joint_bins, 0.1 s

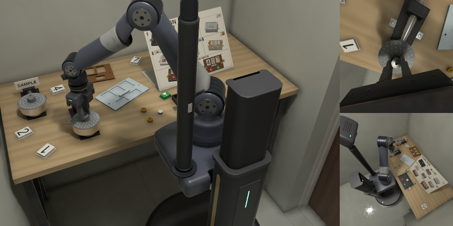R joints -56 40 85 0 55 16, 323 391 93, 0 0 -100, 64 -77 0, 24. Torso joints 498. Base. Camera -781 544 994, 69 -33 -64, -43 -91 0

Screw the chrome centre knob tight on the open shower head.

128 128 128 128 128 170 1 128 128 128 128
